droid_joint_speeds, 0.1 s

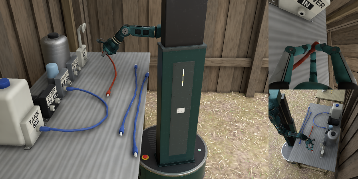R joints -76 -5 99 6 -50 92, 255 389 77, 69 36 -63, 67 -64 36, 15, tips 0 -16 151, 13 7 151, -15 8 151. Torso joints 795. Base. Camera -1341 427 686, 86 -12 -49, -15 -99 -3

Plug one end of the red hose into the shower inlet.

[0.32, -0.06, 0.00, 0.78, -0.13, -1.24, 1.00, 0.000, 0.000, 0.000, 0.000, 0.000, 0.000, 0.000, 0.000, 0.000, 0.000, 0.000, 0.000, 0.00]
